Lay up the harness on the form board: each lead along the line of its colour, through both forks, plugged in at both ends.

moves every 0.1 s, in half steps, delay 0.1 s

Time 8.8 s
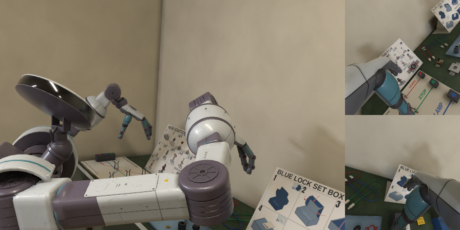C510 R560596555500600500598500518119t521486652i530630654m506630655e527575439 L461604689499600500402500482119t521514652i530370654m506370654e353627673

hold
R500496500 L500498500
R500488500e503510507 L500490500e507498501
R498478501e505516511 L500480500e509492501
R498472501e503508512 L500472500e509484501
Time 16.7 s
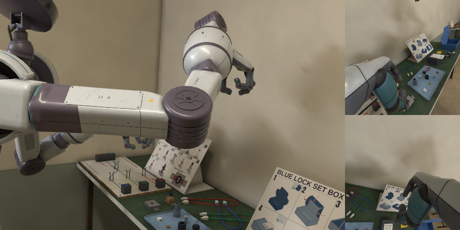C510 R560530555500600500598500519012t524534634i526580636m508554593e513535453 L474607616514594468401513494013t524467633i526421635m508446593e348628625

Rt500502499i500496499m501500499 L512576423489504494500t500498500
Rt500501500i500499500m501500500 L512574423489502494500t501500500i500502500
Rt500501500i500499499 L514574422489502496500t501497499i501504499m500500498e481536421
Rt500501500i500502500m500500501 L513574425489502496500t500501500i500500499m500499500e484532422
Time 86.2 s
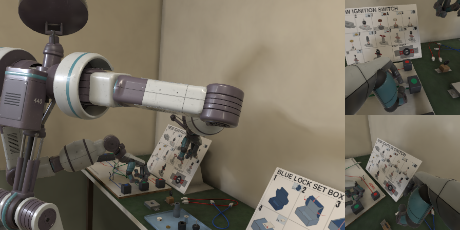C510 R524618644470595510554508584016t524533634i526584635m509555592e542534505 L471663673518590462421490439001t523457633i527429636m508444579e335644645

hold
L505500491502500495500
L503500492508500488500
L503498492510500487500
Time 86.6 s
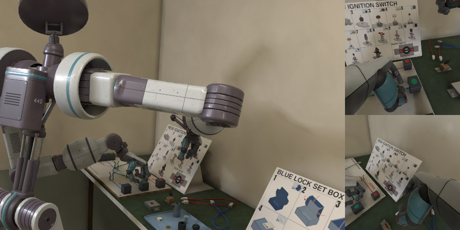C510 R524618644470595510554508584016t524533634i526584635m509555592e542534505 L471663673520590462421492439001t523457633i527429636m508444579e333644644

L503498492508500488500
hold
L503500492503500497500
hold
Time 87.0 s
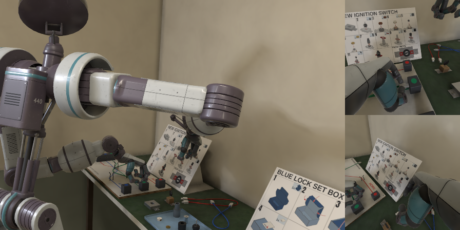C510 R524618644470595510554508584016t524533634i526584635m509555592e542534505 L471663673526591466421500439000t523457633i527429636m508444579e330645642

hold
L501500497
L497500503
L495500509
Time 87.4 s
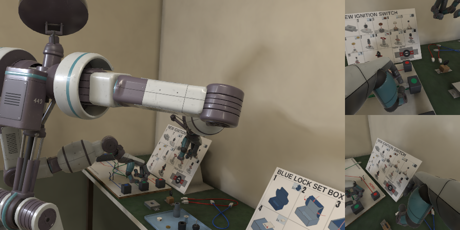C510 R524618644470595510554508584016t524533634i526584635m509555592e542534505 L471663673526591467421500439001t524457633i527429636m508444579e330645642

L494500511t504486493i503515491m500500499
Lt503490495i502511493m500500498
Lt502492497i502509495
Lm501500500
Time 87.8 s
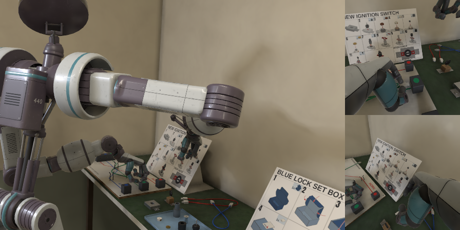C510 R524618644470595510554508584016t524533634i526584635m509555592e542534505 L470663674526591467421500439001t527458633i527429636m508444577e329644643

L500500500m500500501
hold
hold
L503502497500514500500
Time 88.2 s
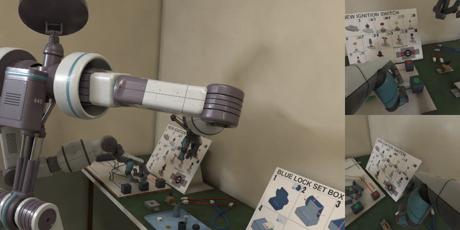C510 R524618644470595510554508584016t524533634i526584635m509555592e542534505 L470663674526591466420500440001t526458634i527429636m509444578e329644643

L508502494500528500500
L508502494500522500500t501491496i501510495
L505500496t501489495i502511494
L503500492501500497500
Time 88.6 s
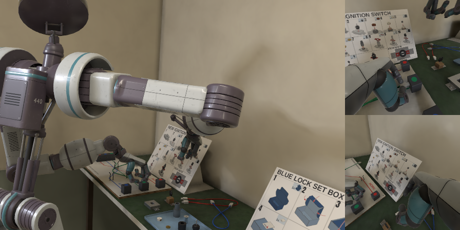C510 R524618644470595510554508584016t524533634i526584635m509555592e542534505 L471663673521591464413500450001t526458633i527429636m509444578e330642649

L501498493503500492500t501492496i502509495
L501500493504500489500t501491496
L502500495507500491500t502489495i502511493
L502500495t501487495i502513493
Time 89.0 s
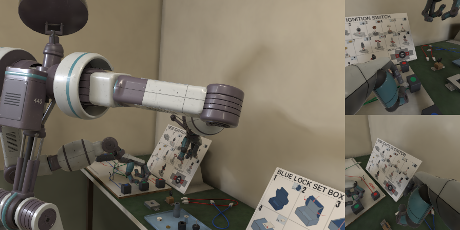C510 R524618644470595510554508584016t524533634i526584635m509555592e542534505 L471663673527591467414508450001t526458633i527429636m509444578e327643646

L502500495498500501500t502485493i503515491
L504500494493500509500t502484492i503516490
L507502495489500516500t502482491i503518489
L506502493488502518500i499519488
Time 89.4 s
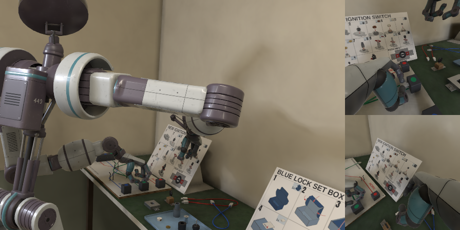C510 R524618644470595510554508584016t524533634i526584635m509555592e542534505 L472663673522590463414500449000t525456633i534429636m509444578e331642648

L501500493491502515500t503484492i497519487
Li501519488
L500502496500502500500
L500502496506502493500
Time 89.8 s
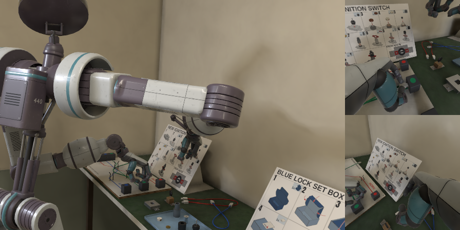C510 R524618644470595510554508584016t524533634i526584635m509555592e542534505 L471663672517590460413494450000t524457633i527429636m509444578e333641650

L500502496509500490500
L500500496507500491500
L500500496503500497500
hold
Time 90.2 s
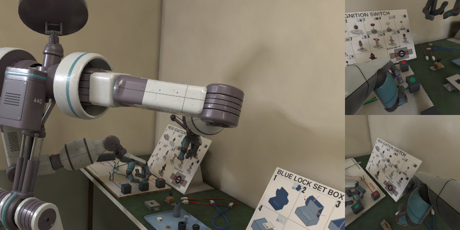C510 R524618644470595510554508584016t524533634i526584635m509555592e542534505 L471663672521590463413500450000t524457633i527429636m509444578e331642648

hold
hold
hold
L502502495500498500500
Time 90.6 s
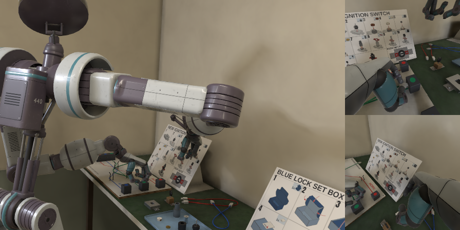C510 R524618644470595510554508584016t524533634i526584635m509555592e542534505 L471663672521590463413500450000t524457633i527429636m509444578e331642648

L503502492500496500500
L504502489500496500500
L505502487500496500500
L507502486
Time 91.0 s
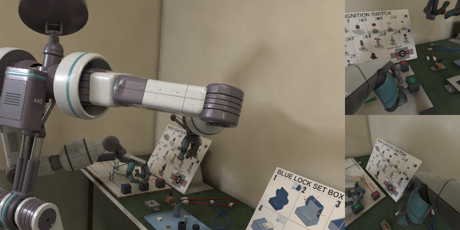C510 R524618644470595510554508584016t524533634i526584635m509555592e542534505 L472663672523590464415500447001t524457633i527428636m509444578e331643646

L507502486500496500500
L508502483
L508500483500498500500
L508500483
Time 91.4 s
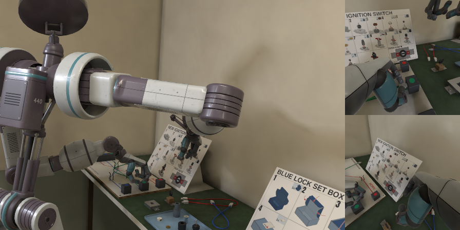C510 R524618644470595510554508584016t524533634i526584635m509555592e542534505 L472663671524590464416500445001t523457633i527428636m509444578e331643645

hold
hold
hold
hold
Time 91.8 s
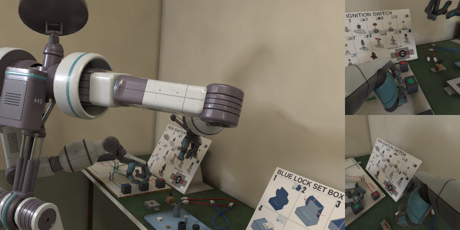C510 R524618644470595510554508584016t524533634i526584635m509555592e542534505 L472663671524590464416500445001t523457633i527428636m509444578e331644644

L501502493t506482492i504518489
L499502498
L497502503
L496502506501502502500
hold
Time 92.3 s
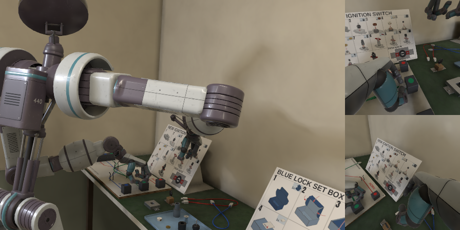C510 R524618643470595510554508584016t524533634i526584635m509555592e542534505 L472663671523590464416500446001t525458633i527429636m509444578e331643645

L498500505
hold
hold
hold
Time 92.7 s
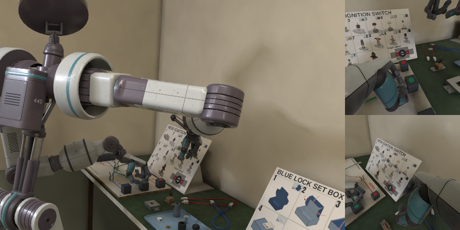C510 R524618644470595510554508584016t524533634i526584635m509555592e542534505 L472663671523590464416500446001t526458634i527429636m509444578e331643646

Lt502491496i502509495
Lt500501500i500501500
Li500499500
Lt500501500
Li500499500
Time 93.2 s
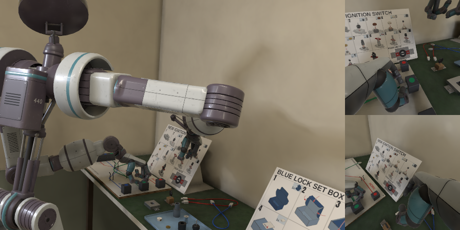C510 R524618644470595510554508584016t524533634i526584635m509555592e542534505 L471663672523591464416500446003t527460634i527428636m509444578e331643646

Lt500501500i500499500
Lt499505500i499495500m500500501
Lt498508500i498490499m500501506
Lt498505499i499493499m500501507
Lt499501499m500500507
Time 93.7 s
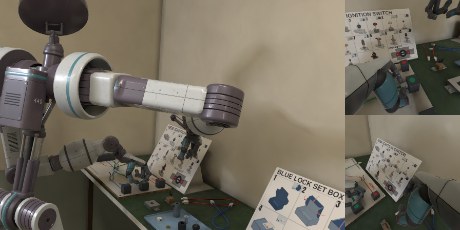C510 R524618644470595510554508584016t524533634i526584635m509555592e542534505 L471663672523590464416500446014t525466634i526419635m509445583e331643646

Lt499498500m500500507
Li500501500m500500507
L500496500m500501505
L500486500
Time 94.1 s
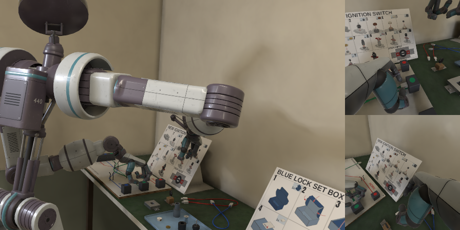C510 R524618644470595510554508584016t524533634i526584635m509555592e542534505 L471663672523590464416500446012t524464633i526419635m509445591e331643646

L500474500m500500501
L502468499
L500470500
L500476500
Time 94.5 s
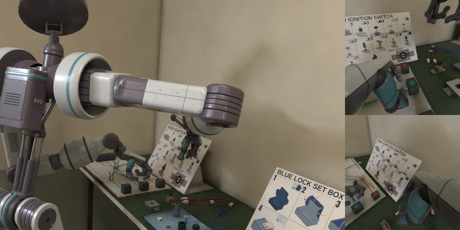C510 R524618644470595510554508584016t524533634i526584635m509555592e542534505 L471657672523590464416500446011t524464634i526420635m509446592e332642647

L500484500
hold
hold
L500500500
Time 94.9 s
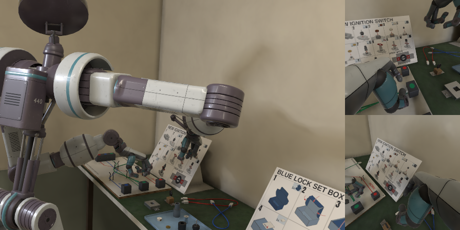C510 R524618644470595510554508584016t524533634i526584635m509555592e542534505 L471655672523591464416500446011t524464634i526420635m509446592e332642648

hold
R495502509500504500500t500502500i500496500 L500490500
R483506522500508500500t500503500 L498474501t500498499i500503499m500500499
R469512539499516498500t500503500 L488456507497500497500t500499500i500501500m500500501
R455518557501524497500t500501499i500498499 L473444514490500498500t500499499i500501499m500500501
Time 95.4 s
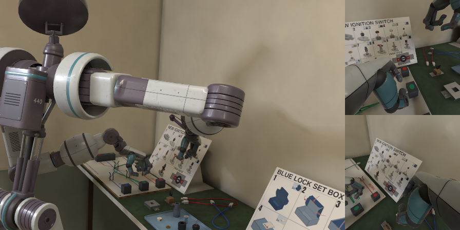C510 R521619648471595512559508580011t524536634i526580635m509555592e544534511 L471649672524590463416500446009t524463633i526421635m509446592e332642650

R444522572501530497500t501504498i501495498m500500497 L453450522485502496500t500496499i500503499m500500497
R435524582501532497500t500500499i500499500m500500501e539506642 L435468532477502492500t500501500i500500501m499500500
R433526588500534496500t500501500i500498500m500500501e534506666 L418492537476502491500t500499500i500502500m500500499
R433524588500536496500t500499501i500502501e522510678 L403510542481500486500t500502501i500498501m500500502
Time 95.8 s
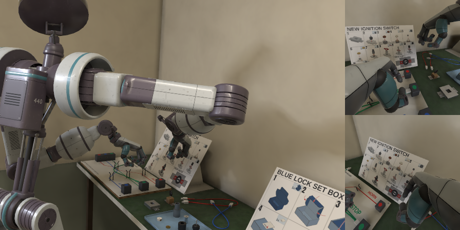C510 R510624663474595518574507567008t524537632i526577635m509554592e553536540 L460641676527584453416497446007t524462633i526422635m508446592e321639652

R432526586500536496500 L396526541487498484500
R432526586500534496500 L394536537493496483500
R432526586498534496500e479532679 L395542534499494483500
R434528585498534496500e464532674 L397544534502490484500
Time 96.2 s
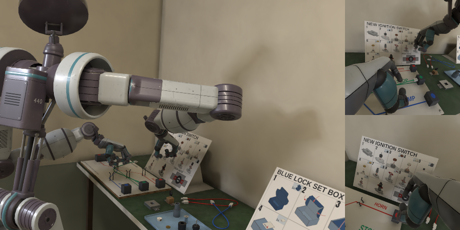C510 R495630684483595525590505543009t524537633i526579635m509555593e552541577 L436647685538576448417504445009t524463634i526421635m508446593e298636644

R434528585498534496500e451536665 L396544532505484487500
R436528584498534496500e443540655 L394542528509480492500
R435528582498532496500e434542644 L392536522512476497500
R436528580498532496500e424542633 L393530520514470503500
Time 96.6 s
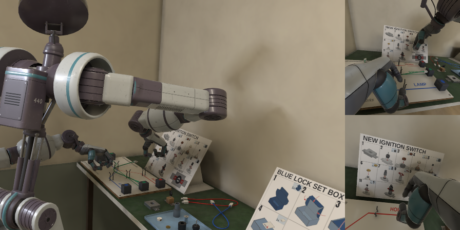C510 R481636703491596527598504519009t524537633i526579635m509555593e541550610 L414656692550576459426513434009t524463634i526421635m508446593e277632629

R439522581500532496500e417540621 L399524519516466506500e437476405
R441528580498532496500e413542611 L405524512515466509500e455482400
R443530579498530496500e410542600 L417520510514468512500e474490404
R444528578498530496500e406538590 L430514509512470512500e491498413
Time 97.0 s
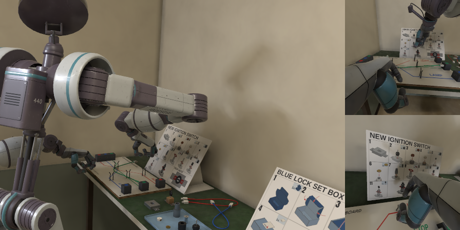C510 R469642720499596528600502495009t524537633i526579635m509555593e523558634 L394660697553582480443518420009t524463634i526421635m508446593e266627609

R445528574498528496500e405536582 L446510506509476511500e504504429
R447528573498528496500e403536574 L464508502506484508500
R448526572499528498500e402532566 L479506502503490507500
R452528571499526498500e401530558
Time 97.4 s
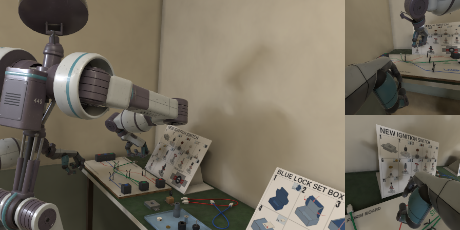C510 R459647734506597525597500476009t524537633i526579635m509555593e502566651 L385662698550586491452519414009t524463634i526421635m508446593e267628597

R455528567501524497500e400526552
R458530564501522497500
R463528560501520497500
R467528555501518497500
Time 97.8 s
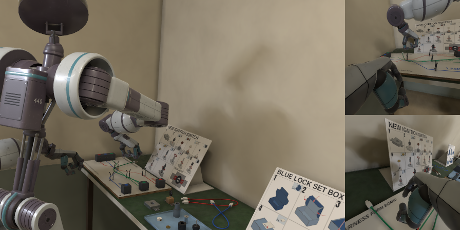C510 R450653749511597523591499459009t524537633i526579635m509555593e480572662 L385662698549587491453518414009t524463634i526421635m508446593e267628597

R476528545501514497500
R486526534502508499500e437524510
R498520520502504499500e463526501
R503510507
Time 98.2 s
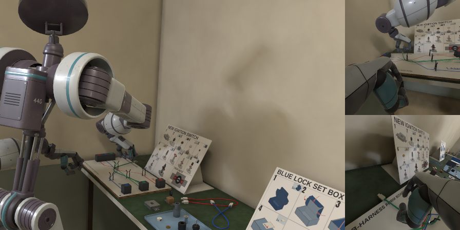C510 R445659758514597521586498450009t524537633i526579635m509555593e464577665 L385662698549587491453518414009t524463634i526421635m508446593e267628597

hold
hold
L500500500
hold
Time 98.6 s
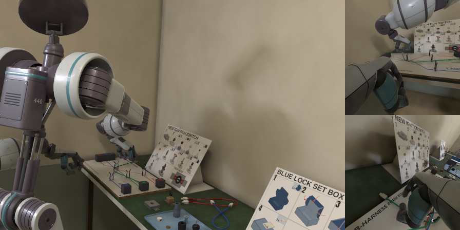C510 R446659758514597522587498450009t524537633i526579635m509555593e465577665 L385662698549587491453518414009t524463634i526421635m508446593e267628597

hold
R502510504
R504520509
R505524511
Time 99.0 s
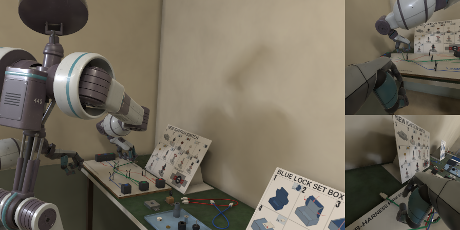C510 R446661759514597522587498450009t524537633i526579635m509555593e463578665 L385662698549587491453518414009t524463634i526421635m508446593e267628597

R506520513
R504518514
R506516513
R508512514
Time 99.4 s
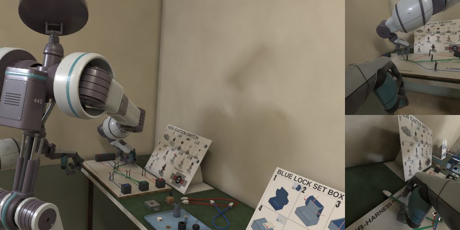C510 R447666762514597521587498450009t524537633i526579635m509555593e458579666 L385662698549587491453518414009t524463634i526421635m508446593e267628597

R506510513
hold
hold
Rt500498502i499501501
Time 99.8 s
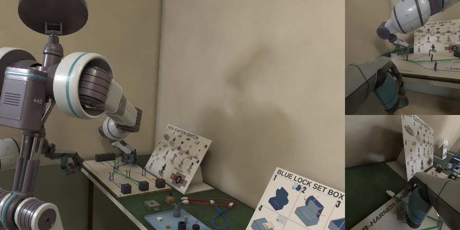C510 R448666764514597522587498450008t524539632i527579635m509555593e456579666 L385662698549587491453518414009t524463634i526421635m508446593e267628597

hold
hold
Rt500502502i500497501
R501506502t500503501i500496500
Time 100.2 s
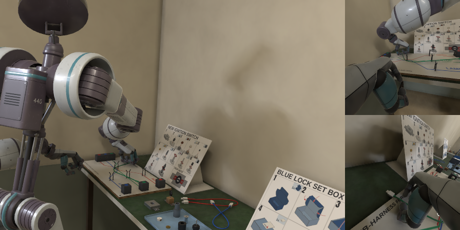C510 R448666764514596522587499450007t524539632i526578635m509555593e456579666 L385662698549587491453518414009t524463634i526421635m508446593e267628597

Rt500503501i500495500
R503506501t500503501i500495500
Ri500495500
Ri501495500
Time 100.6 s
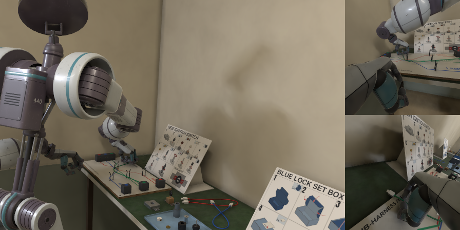C510 R447666764514597522587499450000t524542633i527571635m509555593e456579666 L385662698549586491453518414009t524463634i526421635m508446593e267628597

Rt500503501i500495500
Ri500495500
Rt500503501i500496500
Rt500503500i501495499
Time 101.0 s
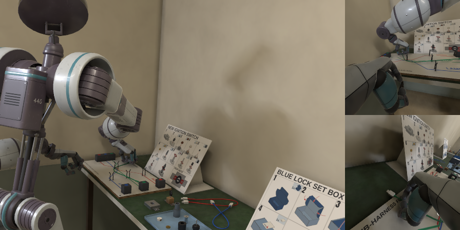C510 R448666764514597522587499450000t524545633i528566636m509555593e455579666 L385662698549586491453518414009t524463634i526421635m508446593e267628597

Rt500504501i501495499
hold
Rt500499500i500499499
Rt500502498i500496497m500500499
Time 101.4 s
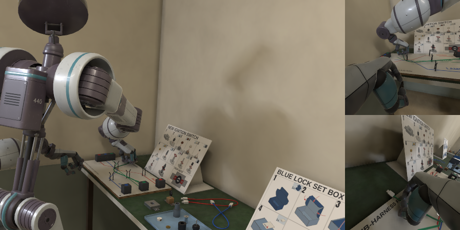C510 R448666764514596522587498450000t524546633i528565636m509555593e455579666 L385662698549586491453518414009t524463634i526421635m508446593e267628597

Rt500505498i501493496m500499496
Rt501508498i502492496
Rm500500496
Rm500500496
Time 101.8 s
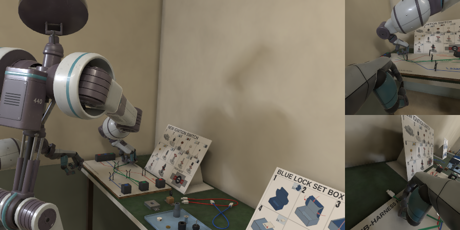C510 R448666764514596522587499450000t525546633i529564636m509554588e455579666 L385662698549586491453518414009t524463634i526421635m508446593e267628597

R502500499500498500500t500507497m500500496
R495488498500496500500m500500496
R488476498500492500500i500492495m500500496
R480470498500488500500t500505498i500494496m500500496
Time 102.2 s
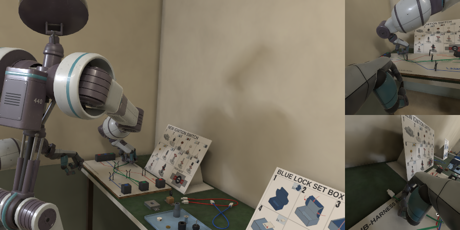C510 R447663764514596523588499453000t525546633i529564636m509554583e459578666 L385662699549586491453518414009t524463634i526421635m508446593e267628597

R476472495500486500500t500503499i500496497m500500497
R474476496500486500500m500501498e520484502
R473478498498484501500i501495497m500501500
R471480499498482501500t500504498m500501500
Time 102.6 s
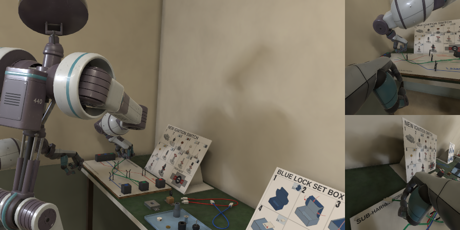C510 R440657763511597524594498465000t524546633i528564636m509555580e463575666 L385662698549586491453518414009t524463634i526421635m508446593e267628597

R472478497498482501500m500501499e517504493
R472474495500482500500t500503499m500501500e518510490 L500500500
R471472493500480500500m500500501e521500493
R472466495501478502500e526478500
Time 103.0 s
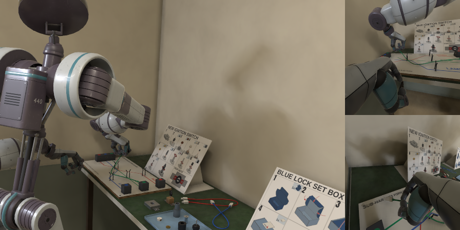C510 R433651762507597525598498479000t524546633i528564636m509556581e467575665 L385662699550586491453518414009t524463634i526421635m508446593e267628597

R477460492501478502500t500504498e532464504
R480452489500478500500e538462501
R485444485498476501500t500505498i501494496m500500499e543464499
R491432484498474501500t500506497i501493495m500500498e551460493
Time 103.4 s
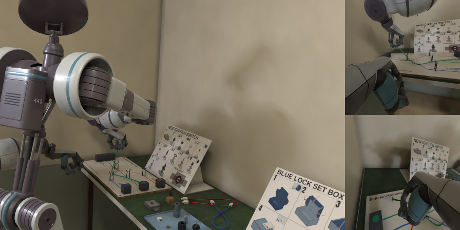C510 R429642760503596526600498494000t524546633i528564636m509556581e475568665 L385662698549586491453518414009t524463634i526421635m508446593e267628597

R497422484498474501500e555454492
R503422481498476501500t501507497i502492495e554454490
R507420482498478501500e555452487
R512416482500480500500e553450486
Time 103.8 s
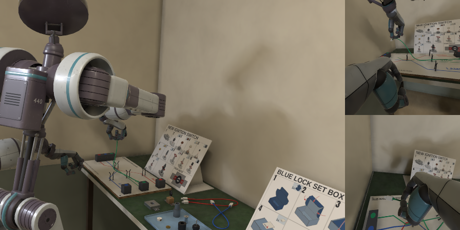C510 R430622756498596526599498515000t525547633i529564636m509555579e487557663 L385662699550586491453518414009t524463634i526421635m508446593e267628597

R517416484498484501500e550450485
R525416487499488503500e548452484
R534424494e542458482
R545446503t500506497i500493495e532468484
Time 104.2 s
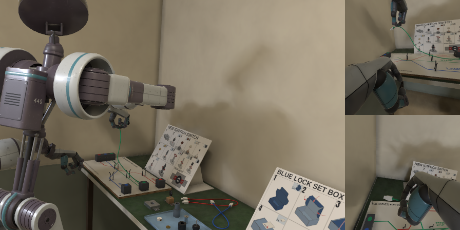C510 R435606753496596526598499522000t525547633i529564636m509555579e497547659 L385662699550586492453518414009t524463634i526421635m508446593e267628597

R554476514498504501500t500505498i500494496e525482487
R564508527499508498500t500503498i501496497
R561534535500508500500m500500501
R554552540500510500500i501495497
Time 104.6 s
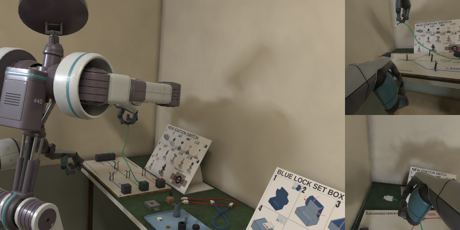C510 R448608759496597525599499517000t525546633i529564636m509555580e501547657 L385662698549587491453518414009t524463634i526421635m508446593e267628597

R543564540500510500500t500504498i500494497e486528504
R531574537502508499500t500505498e477532508
R519576533502508499500t500506498i501493496m500500499e472538510
R509578531502508499500t501507497e465552509
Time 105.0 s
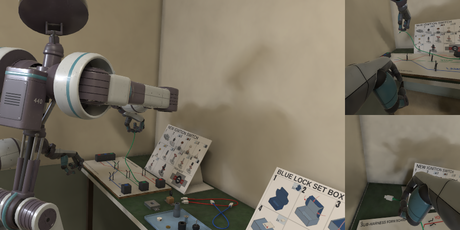C510 R455621766498597525599499511000t524546633i528564636m509555580e496553658 L385662699549587492453518414009t524463634i526421635m508446593e267628597

R506582528502508499500i502492495
R500578526502506499500
R500576524502506499500
R499574522502506499500
